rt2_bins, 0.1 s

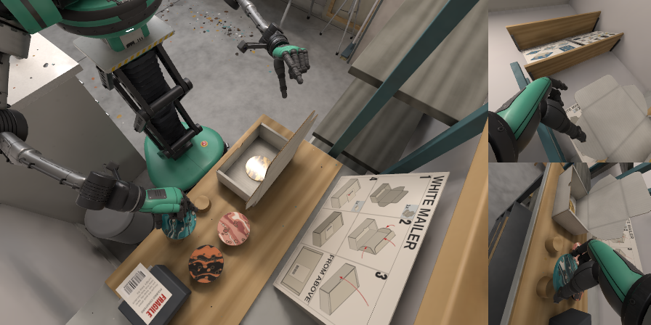R 547 -290 93, 37 -15 -92, 36 93 0, 64, tips 15 -10 124, 15 94 127, 6 45 63, -10 43 56, -22 41 51. L 565 141 263, 75 -50 -44, -37 24 -90, 72, tips 15 12 123, 15 -105 124, 6 -44 74, -10 -40 66, -21 -39 60. Base. Camera 752 -286 715, -26 34 -90, 75 66 4

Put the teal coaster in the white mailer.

0 127 141 134 128 128 142 124 128 128 128 128 128 128 128 128 128 128 128 128 128 128 128 128 128 128 128 128 128 65 128 128 128 128 128 128 128 128 128 128 128 128 128 128 128 128 128 128
